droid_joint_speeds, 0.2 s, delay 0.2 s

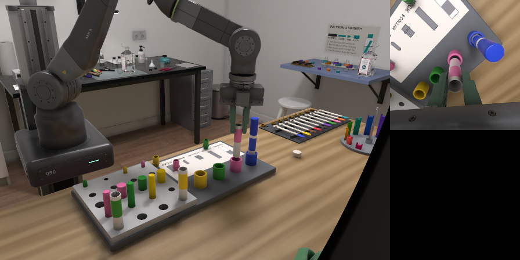R joints -46 43 71 0 66 83, 500 367 149, 0 0 -100, 60 80 0, 20. Torso joints 436. Camera 1061 -174 464, -75 53 -39, 57 82 1

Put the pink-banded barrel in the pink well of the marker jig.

[0.01, 0.05, 0.04, 0.00, -0.09, -0.01, 0.84, 0.000]
